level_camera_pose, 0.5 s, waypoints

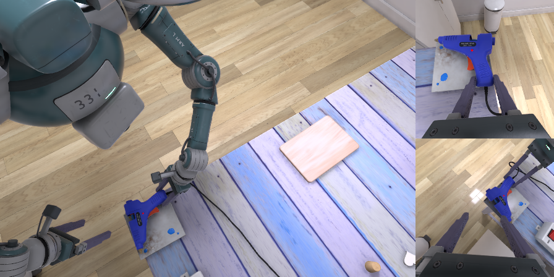R -330 732 95, 24 90 37, 93 -9 -36, 76. L -170 830 209, -51 84 -21, -45 -6 89, 40. Camera 865, -3 90 44, 100 3 0
R417683274524590537593491464076 L458707302449584479455494589040

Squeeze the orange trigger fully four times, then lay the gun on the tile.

R417683274523590537593491464076 L458709302448583479455494589030
